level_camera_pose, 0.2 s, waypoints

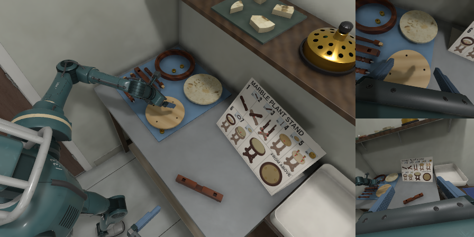R -13 631 111, 64 29 71, 74 -1 -67, 110. L -63 917 729, 49 78 39, 64 -1 -77, 104. Base. Camera 1073, -1 83 56, 100 1 0
R497658278564529571574499433110 L484729432549578539564499423104 B500500500

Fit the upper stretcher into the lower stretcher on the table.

L476731454524581554595492469046
